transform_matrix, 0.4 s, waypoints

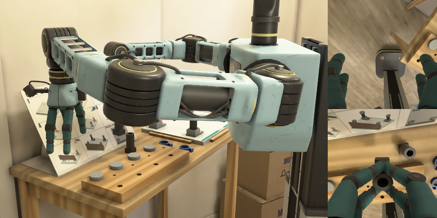R 477 -302 131, 0 0 -100, -60 -80 1, 0, tips 20 -3 130, 19 6 131, -19 7 131, -19 -6 131. L 516 129 206, 0 -1 -100, 0 -100 1, 112, tips 19 66 131, 19 -66 131, -19 -66 131, -19 66 131. Base. Camera 235 958 512, 6 -96 -27, -100 -7 0
right matrix: 0.801 -0.599 -0.002 0.477 -0.599 -0.801 -0.005 -0.302 0.001 0.005 -1.000 0.131; gripper: 0.000; thumb: 0.020 -0.003 0.130; index: 0.019 0.006 0.131; middle: -0.019 0.007 0.131; ring: -0.019 -0.006 0.131
left matrix: 1.000 0.000 -0.004 0.516 0.000 -1.000 -0.006 0.129 -0.004 0.006 -1.000 0.206; gripper: 0.112; thumb: 0.019 0.066 0.131; index: 0.019 -0.066 0.131; middle: -0.019 -0.066 0.131; ring: -0.019 0.066 0.131
base: 0.000 0.000 0.000

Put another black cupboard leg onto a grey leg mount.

right matrix: 0.791 -0.611 0.001 0.475 -0.611 -0.791 -0.004 -0.309 0.003 0.003 -1.000 0.131; thumb: 0.018 0.008 0.125; index: 0.019 -0.013 0.121; middle: -0.019 -0.011 0.121; ring: -0.019 0.013 0.121
left matrix: 1.000 0.000 -0.001 0.513 0.000 -1.000 0.000 0.122 -0.001 0.000 -1.000 0.208
base: -0.034 -0.077 -0.057
